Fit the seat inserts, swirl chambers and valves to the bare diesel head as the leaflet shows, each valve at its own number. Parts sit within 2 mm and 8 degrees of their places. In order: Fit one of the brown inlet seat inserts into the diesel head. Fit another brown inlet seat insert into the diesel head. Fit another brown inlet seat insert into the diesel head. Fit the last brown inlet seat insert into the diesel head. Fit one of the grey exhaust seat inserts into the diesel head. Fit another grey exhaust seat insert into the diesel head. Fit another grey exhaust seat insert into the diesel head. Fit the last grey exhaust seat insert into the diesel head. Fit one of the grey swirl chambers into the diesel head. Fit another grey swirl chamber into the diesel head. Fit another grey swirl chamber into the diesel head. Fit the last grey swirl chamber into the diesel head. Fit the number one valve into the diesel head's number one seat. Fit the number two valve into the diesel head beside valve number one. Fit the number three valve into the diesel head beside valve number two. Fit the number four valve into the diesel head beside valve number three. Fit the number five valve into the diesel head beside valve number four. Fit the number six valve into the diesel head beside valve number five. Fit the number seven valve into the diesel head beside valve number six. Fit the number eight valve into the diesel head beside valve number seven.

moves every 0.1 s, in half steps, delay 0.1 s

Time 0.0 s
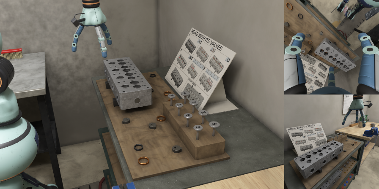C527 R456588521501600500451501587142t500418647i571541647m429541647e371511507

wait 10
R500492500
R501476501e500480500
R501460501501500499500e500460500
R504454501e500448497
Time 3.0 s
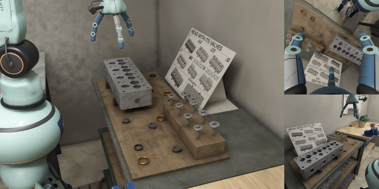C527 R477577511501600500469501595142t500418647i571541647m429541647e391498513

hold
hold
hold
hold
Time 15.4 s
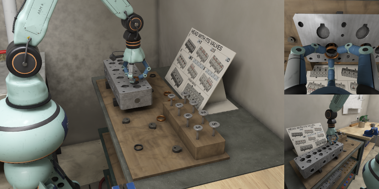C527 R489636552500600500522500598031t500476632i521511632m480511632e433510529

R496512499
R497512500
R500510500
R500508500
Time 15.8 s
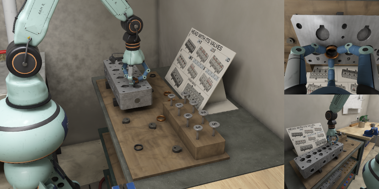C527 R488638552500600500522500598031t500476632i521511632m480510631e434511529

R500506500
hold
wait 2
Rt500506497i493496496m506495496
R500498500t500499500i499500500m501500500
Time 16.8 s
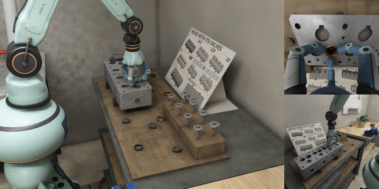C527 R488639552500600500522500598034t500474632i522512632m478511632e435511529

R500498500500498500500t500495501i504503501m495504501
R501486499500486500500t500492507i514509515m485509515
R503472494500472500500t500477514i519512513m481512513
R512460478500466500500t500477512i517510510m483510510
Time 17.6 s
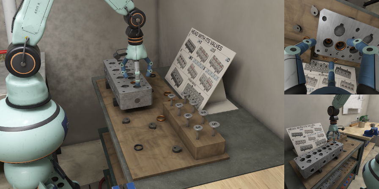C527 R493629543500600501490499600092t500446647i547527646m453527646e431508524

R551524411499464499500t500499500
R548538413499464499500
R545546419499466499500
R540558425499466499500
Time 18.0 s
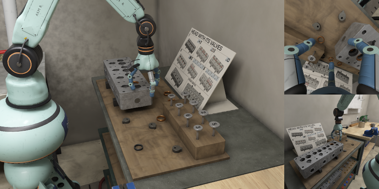C527 R503634523500600501463499593095t500445646i548528646m452527647e439512518

R536566432499464499500
R527568451499464499500
R516564471499468499500
R508546488499480499500
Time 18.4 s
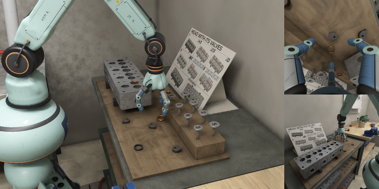C527 R510648509499600501440499580095t500445646i548528646m452527647e452521512

R501530499
R499518501
R499510501
R500504500
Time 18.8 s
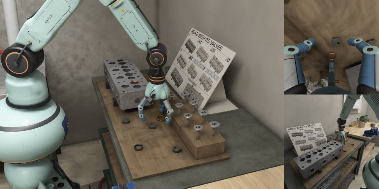C527 R511655507500600500433500574095t500445646i548528646m452527647e456525511

hold
hold
R499510499
R499522499
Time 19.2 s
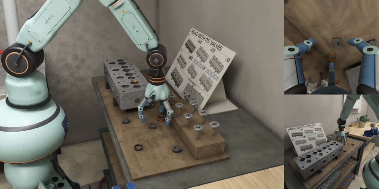C527 R511656507500600500433500574095t500445646i548528646m452527647e457525511

R499526499
R499526499
R499520499
R499514499
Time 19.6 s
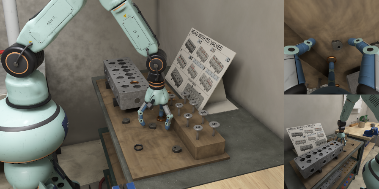C527 R511661507500600500433500574095t500445646i548528646m452527647e459528511

R493508499
R486502500
R480498501
R475500501
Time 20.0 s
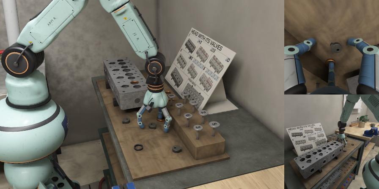C527 R509663507500600500433500574095t500445646i548528646m452527647e460529511

R472500501
R473500502
R477500501
R483500501
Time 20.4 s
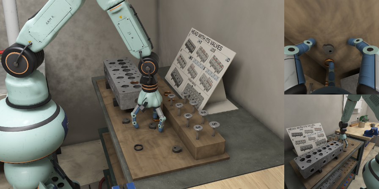C527 R504663507500600500433500574095t500445646i548528646m452527647e457526511

R492500500
hold
hold
R500486500t500512499i489494499m510495499
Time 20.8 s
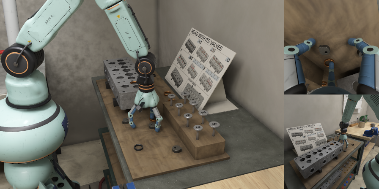C527 R501663507500600500433500574095t500445646i548528646m452527647e457525511

R500472500
R502460504500502500500t500512497i489494497m510494497
R505454513500506500500t500510493i490494491m511494491
R512460525500506500500t500511489i489494487m512493487
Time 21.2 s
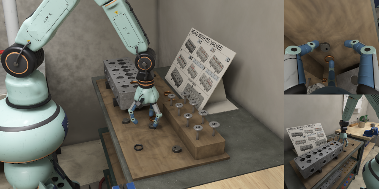C527 R501657507500600500433500574072t500456645i538522645m461522646e453522511

R515472533500506500500t500511493i495497498m505497498
R518486542500506500500t500511496i488493496m512493496
R520502543500506500500t500498501i499499497m502499497
R515522536t500496500m500500495
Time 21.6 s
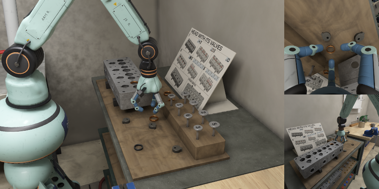C527 R505651514501600500437500578047t500470636i528516638m472516638e450520515

R512536525501504501500t500496497m497502496
R508536512t500501497i502501499m498501499
R502528504500502500500
R500516500t500501499
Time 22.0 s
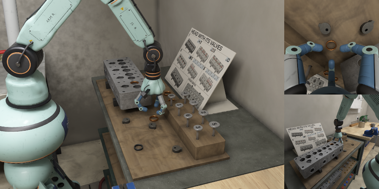C527 R507657520499600500439500579047t500467634i527516633m473515633e456525518

R500508500
hold
hold
hold
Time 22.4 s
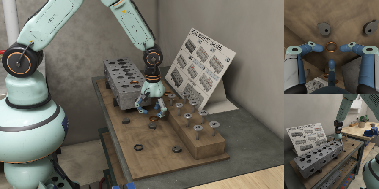C527 R508659520500600500440500580047t500468633i527516633m473515633e457526518

R500512500500496500500
R501524499500492500500t500503500i498499500m502499500
R501530499t500503499i494497498m506497497
R501528499t500503500i496498500m504498500
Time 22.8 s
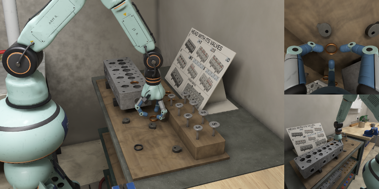C527 R508663520500600500437500578045t500470633i526515632m474515633e458528518

R500520500t500507500i496498500m504498500
R500510500i497498501m503498501
R500504500i496498501m504498501
Rt500499500i498499500m501500500
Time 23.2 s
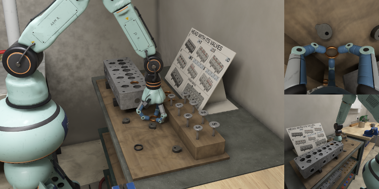C527 R508666520500600500437500578033t500476633i522513633m478513632e461530518

Rt500501498i496498497m505497497
Rt500502498
Rm504497498
Ri497499499
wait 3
R500500500
R500494500
R500488500i497498499
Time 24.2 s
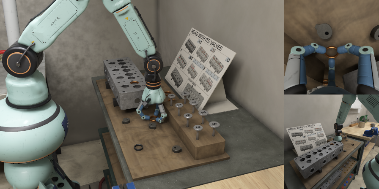C527 R508666520500600500437500578032t500476632i521512632m479512632e461530518

R500476500i497498498m504498498
R500460500500502500500i496497498m505497497
R500442500500510500500t500503498i495497497
R499428501500518500500t500504498m506496496
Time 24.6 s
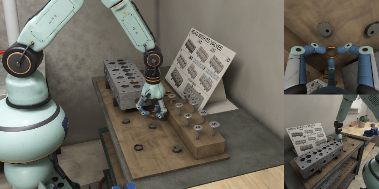C527 R508659520500600500438500579032t500476632i521512632m479511632e458527518

R496414507500524500500i494496496m507496496
R492410517500528500500t500505498i493496496
R479418540499528501500t500506497m508496495
R467436562500528503500i492495495m509495495
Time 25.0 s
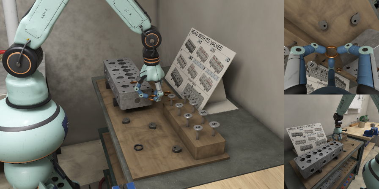C527 R506641523501600500454500589032t500476632i520511632m479511632e447517518

R462450576501528501500t500507497i491494495
R458462584500528500500t500507496i490494494m511494494
R455470586499528501500t500508496m511494493
R455478586501526501500i489493493m512494492
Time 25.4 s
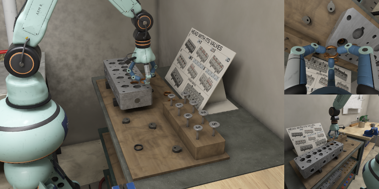C527 R498630540501600499474501597031t500476632i520511632m479511632e435510523

R454484588501526501500t500509495m513493492
R452490589501528501500i488492492
R454496591501528501500t500510494i487492492m514493491
R456504588501528501500
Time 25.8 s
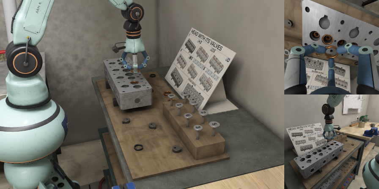C527 R488627560501600499495501600031t500476632i520511632m479511632e429508529

R463516575501526501500t500511494i486491491m515492490
R472526556501522501500
R485530530501512501500t500512493i485490490m517491489
R495528509t500513492i484490489m517491488
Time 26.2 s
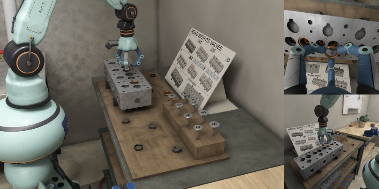C527 R481631575500600499513501599031t500476633i520511632m479511632e429510536

R500522500t500512493i486491490m516492490
R501512499t500511494i487492492m514493491
R500506500
Rt500510494
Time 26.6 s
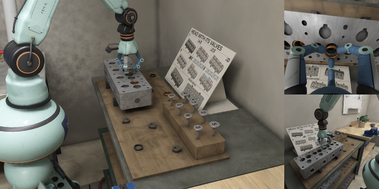C527 R481635575500600500513500599031t500476633i520511632m479511632e431511538

hold
hold
R500506500i488492492
R500510503
R500512503m513493492
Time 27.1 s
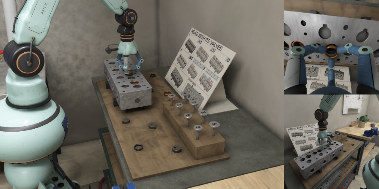C527 R481636575500600500513500599031t500476632i521511632m479511632e431512538

R500512500
R500510500
R500508500
R500508500
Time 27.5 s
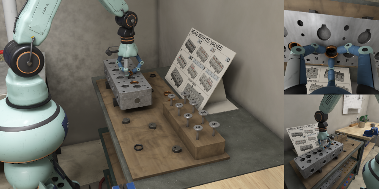C527 R481638576500600500513500599031t500476632i521511632m479511632e433513539

R500506500
R500504500
hold
hold
Rt500508496i491493494m510494494
